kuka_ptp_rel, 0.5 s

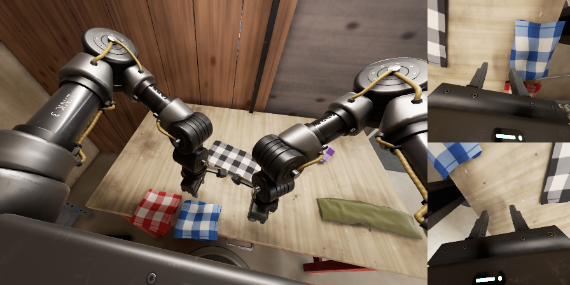R joints 96 4 -117 133 -65 -14 135, 318 -87 883, -1 1 -100, 98 -19 -1, 46. L joints 99 11 -121 129 -60 -12 102, 361 116 883, 1 -2 -100, -98 19 -1, 47. Torso joints 756. Base. Camera 125 14 1447, 63 12 -77, 18 -98 0

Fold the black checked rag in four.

R: PTP_REL {A1 1.95, A2 6.76, A3 0.07, A4 -13.44, A5 3.73, A6 8.59, A7 -36.41}
R: GRIP(55.3)
L: PTP_REL {A1 0.20, A2 0.01, A3 2.08, A4 -3.22, A5 0.09, A6 1.38, A7 14.93}
L: GRIP(55.5)
SET_torso({t1 1.5})
